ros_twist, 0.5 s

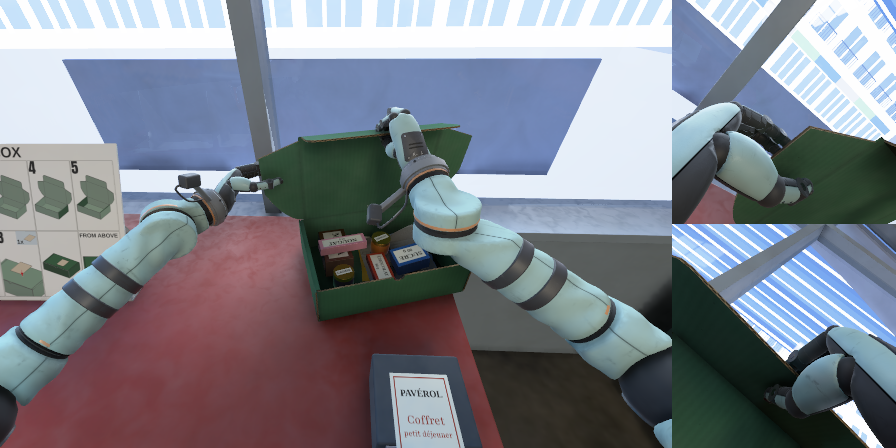R 702 -58 1097, 93 26 -28, 27 7 96, 0, tips 13 33 104, 19 42 105, 5 42 103. L 707 136 1010, 32 -95 0, -95 -32 0, 32, tips 13 -17 104, 17 -62 105, 3 -62 105. Base. Head 2 24. Camera 213 3 1281, 79 3 -61, 3 -100 -1

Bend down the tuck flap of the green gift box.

right_twist: {linear: {x: -0.002, y: 0.000, z: -0.022}, angular: {x: 0.04, y: -0.13, z: 0.00}}
right_gripper: {position: 0.000}
right_thumb: {thumb_x: -0.001, thumb_y: -0.001, thumb_z: 0.002}
right_index: {index_x: 0.001, index_y: 0.002, index_z: 0.002}
right_middle: {middle_x: 0.000, middle_y: 0.000, middle_z: 0.000}
left_twist: {linear: {x: 0.000, y: 0.000, z: 0.000}, angular: {x: 0.00, y: 0.00, z: 0.00}}
left_gripper: {position: 0.032}
left_thumb: {thumb_x: 0.000, thumb_y: 0.000, thumb_z: 0.000}
left_index: {index_x: 0.000, index_y: 0.000, index_z: 0.000}
left_middle: {middle_x: 0.000, middle_y: 0.000, middle_z: 0.000}
cmd_vel: {linear: {x: 0.000, y: 0.000}, angular: {z: 0.000}}
head: {pan: 0.00, tilt: 0.00}
